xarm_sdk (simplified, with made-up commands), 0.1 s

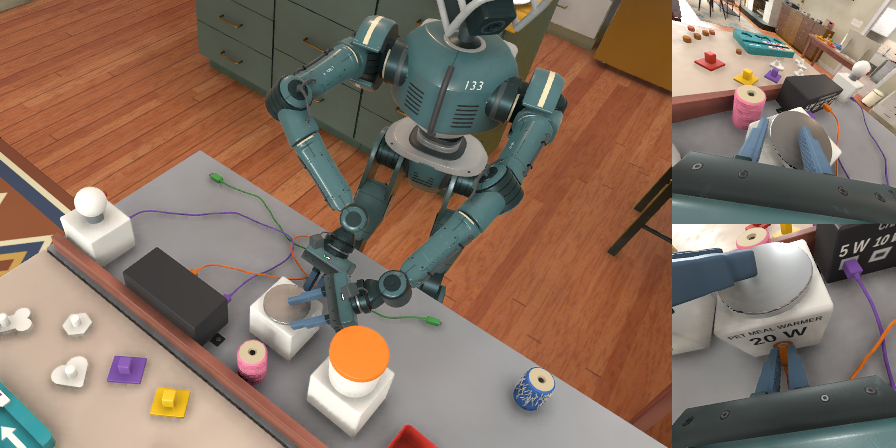R 607 -99 45, 68 -16 -71, -23 -97 0, 11. L 700 -87 118, 45 -81 -39, -83 -54 16, 43. Base. Camera 1310 150 1097, -65 -20 -73, -40 91 12
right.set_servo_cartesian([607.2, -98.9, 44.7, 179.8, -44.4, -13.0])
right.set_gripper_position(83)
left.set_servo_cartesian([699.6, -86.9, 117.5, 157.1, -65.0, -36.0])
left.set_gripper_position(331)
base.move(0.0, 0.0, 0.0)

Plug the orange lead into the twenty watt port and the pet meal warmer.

right.set_servo_cartesian([617.8, -101.6, 43.6, 179.9, -44.7, -13.1])
right.set_gripper_position(3)
left.set_servo_cartesian([698.5, -87.9, 107.7, 157.4, -63.8, -36.5])
base.move(0.2, -0.2, 0.0)
